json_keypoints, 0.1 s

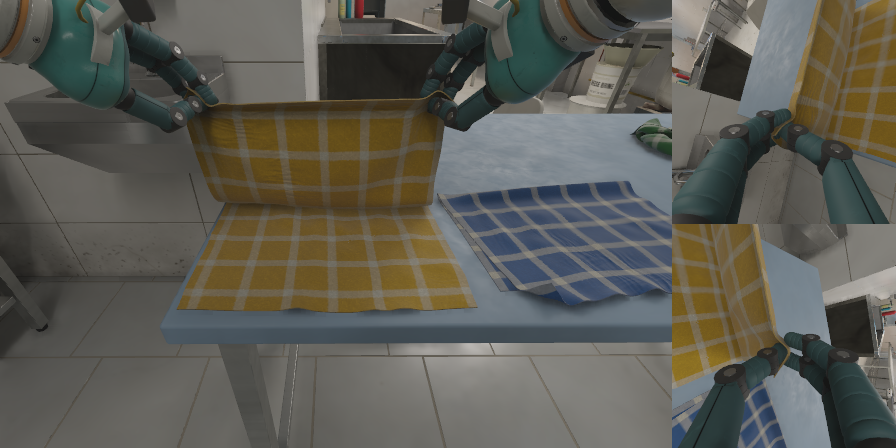R 574 -115 971, 75 31 -58, 64 -15 75, 0, tips 0 -3 146, 12 8 148, -12 5 147. L 578 154 969, 73 -43 -54, -65 -19 -73, 0, tips 0 0 144, 12 -1 147, -12 -4 147. Base. Head 0 34. Camera 196 0 1064, 83 0 -56, 0 -100 0
{"right": {"points": [483.8, -152.3, 1040.9, 567.6, -113.6, 963.6, 580.4, -116.5, 978.6], "thumb": [0.0, -3.2, 145.7], "index": [11.5, 8.3, 147.5], "middle": [-11.5, 5.1, 146.5]}, "left": {"points": [490.2, 204.9, 1034.0, 571.0, 151.8, 962.1, 584.1, 155.7, 976.7], "thumb": [0.0, -0.1, 143.8], "index": [11.5, -0.8, 147.2], "middle": [-11.5, -4.4, 147.1]}, "base": [0.0, 0.0, 0.000], "head": [-0.002, 0.599]}

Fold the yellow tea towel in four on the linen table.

{"right": {"points": [467.7, -151.9, 1025.9, 551.5, -113.6, 948.4, 564.5, -116.6, 963.8], "thumb": [0.0, 23.2, 129.2], "index": [11.5, -13.7, 136.1], "middle": [-11.5, -15.3, 135.9]}, "left": {"points": [473.5, 205.2, 1017.5, 555.1, 152.8, 946.1, 568.1, 156.9, 960.8], "thumb": [0.0, -22.5, 129.8], "index": [11.5, 19.5, 135.3], "middle": [-11.5, 16.1, 135.9]}, "base": [0.0, -0.1, 0.000]}
